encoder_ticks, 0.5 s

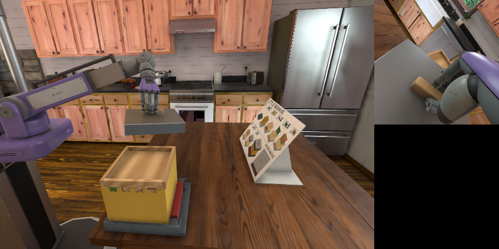R joints 2 107 119 -45 -97 64, 648 -152 270, -7 -16 -98, 22 -97 14, 13, tips 15 31 121, 21 60 122, 4 60 122, -12 60 119, -28 59 108. Torso joints 696. Base. Camera 716 -886 494, 8 93 -37, 99 -10 -3
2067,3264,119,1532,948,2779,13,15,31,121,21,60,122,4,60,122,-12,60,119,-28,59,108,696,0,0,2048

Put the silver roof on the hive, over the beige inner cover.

2206,3313,88,1708,1132,2458,0,17,54,112,21,50,119,5,54,120,-12,58,118,-28,59,108,696,0,0,2048
